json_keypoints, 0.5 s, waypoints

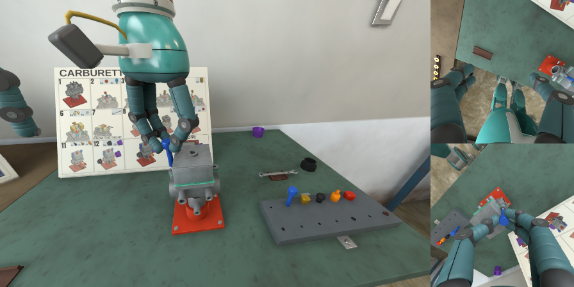R 403 29 179, 1 0 -100, 59 81 0, 6, tips 0 -12 146, 12 11 147, -12 11 146. L 369 239 221, 0 -1 -100, 35 -94 1, 95, tips 0 56 146, 12 -55 147, -12 -56 147. Base. Head -9 29. Camera 198 -14 283, 87 -13 -48, -15 -99 0
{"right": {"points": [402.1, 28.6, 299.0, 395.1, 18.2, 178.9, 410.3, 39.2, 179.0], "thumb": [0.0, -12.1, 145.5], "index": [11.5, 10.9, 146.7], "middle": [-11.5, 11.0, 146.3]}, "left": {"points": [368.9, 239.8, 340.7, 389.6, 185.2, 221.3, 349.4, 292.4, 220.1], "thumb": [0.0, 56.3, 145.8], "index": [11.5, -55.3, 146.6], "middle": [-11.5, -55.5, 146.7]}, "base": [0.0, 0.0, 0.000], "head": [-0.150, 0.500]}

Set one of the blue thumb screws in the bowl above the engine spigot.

{"right": {"points": [401.3, 27.7, 292.2, 396.2, 19.9, 172.1, 407.9, 36.1, 172.2], "thumb": [0.0, -2.9, 142.0], "index": [11.5, 2.6, 143.8], "middle": [-11.5, 4.1, 144.1]}, "left": {"thumb": [0.0, 56.4, 145.8], "index": [11.5, -55.2, 146.8], "middle": [-11.5, -55.9, 146.6]}, "head": [-0.147, 0.499]}
